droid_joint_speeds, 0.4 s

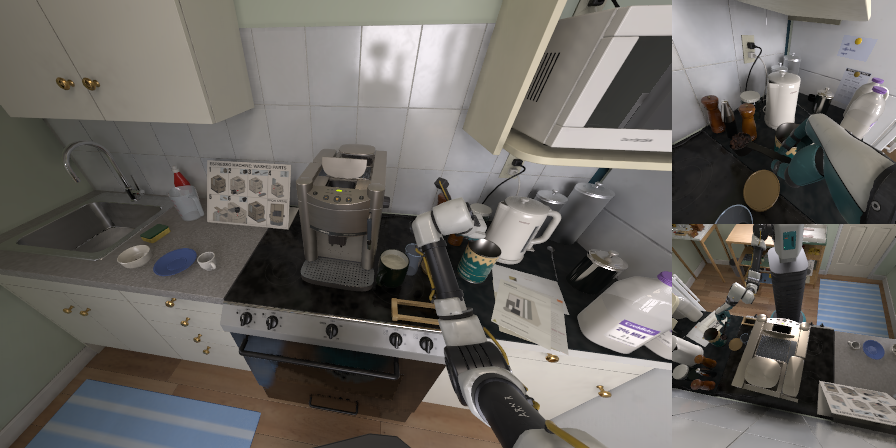R joints 32 22 92 -22 -91 87, 552 -487 1139, 52 -13 -85, -4 -99 13, 3, tips 18 34 124, 16 57 125, 6 45 63, -10 43 56, -22 42 51. Torso joints 457. Base. Camera 78 -20 1574, 79 -14 -60, -18 -98 0

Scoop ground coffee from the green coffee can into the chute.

[0.34, -0.16, -0.01, 0.06, -0.21, -0.51, 1.00, 0.002, 0.000, 0.002, 0.000, 0.000, 0.000, 0.000, 0.000, 0.000, 0.000, 0.000, 0.000, 0.000, 0.000, 0.000, 0.000, 0.000, 0.000, 0.000]
